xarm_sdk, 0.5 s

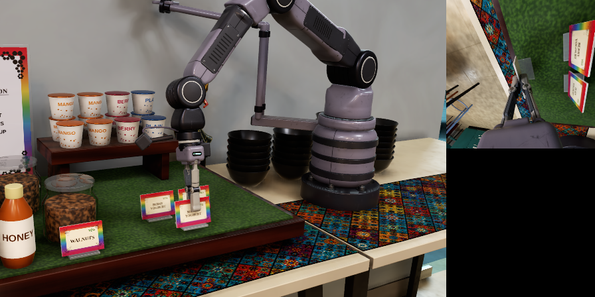R 482 -260 872, 18 16 -97, -69 -68 -24, 1. Camera 1342 -11 1203, -94 -22 -25, -23 97 4
arm.set_servo_cartesian([481.7, -260.5, 872.1, -166.1, -0.8, -45.4])
arm.set_gripper_position(12)

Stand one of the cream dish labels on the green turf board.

arm.set_servo_cartesian([483.7, -266.9, 887.1, -166.1, -0.8, -45.4])
arm.set_gripper_position(2)
